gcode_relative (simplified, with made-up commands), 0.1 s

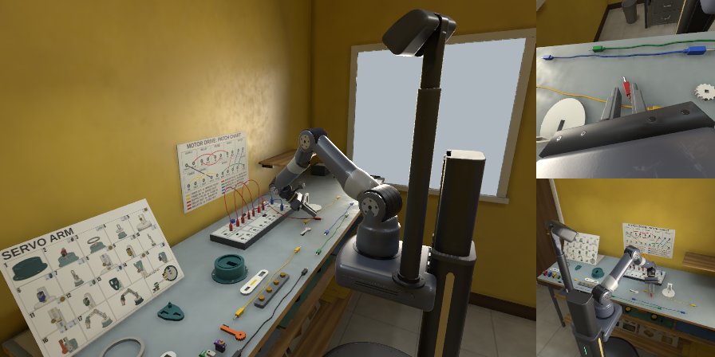R 405 -263 32, -74 -27 -61, -34 94 0, 19. Base. Camera -106 1036 606, 49 -83 -27, -87 -50 -3

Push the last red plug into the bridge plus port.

G91 G1 X-4.0 Y-0.9 Z-4.3 A0.5 B-0.1 C1.3 S18.9
